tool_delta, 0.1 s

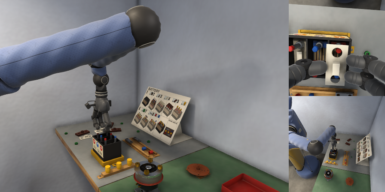R -208 424 1032, 0 100 -1, -57 1 82, 29, tips 0 -28 159, 15 24 159, -15 24 160. Base. Camera 558, 0 23 97, 100 -1 0

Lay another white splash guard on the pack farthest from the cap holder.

R501503501500500500485t500503499i500498499m500498499 B500500500
